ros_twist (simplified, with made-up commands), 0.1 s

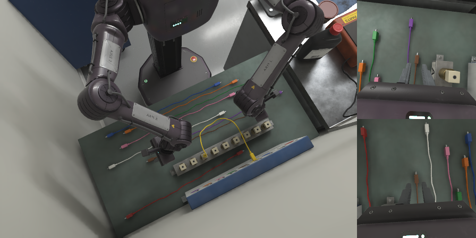R 487 -316 63, 0 -42 -91, -100 0 0, 26. L 499 175 64, 0 42 -91, 100 1 0, 26. Base. Camera 602 -259 1143, -19 9 -98, 44 90 0

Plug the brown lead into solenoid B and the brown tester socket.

right_twist: {linear: {x: 0.000, y: -0.022, z: -0.064}, angular: {x: 0.00, y: 0.00, z: -0.04}}
right_gripper: {position: 0.026}
left_twist: {linear: {x: -0.003, y: 0.028, z: -0.063}, angular: {x: 0.00, y: 0.00, z: -0.05}}
left_gripper: {position: 0.026}
cmd_vel: {linear: {x: 0.000, y: 0.000}, angular: {z: 0.00}}
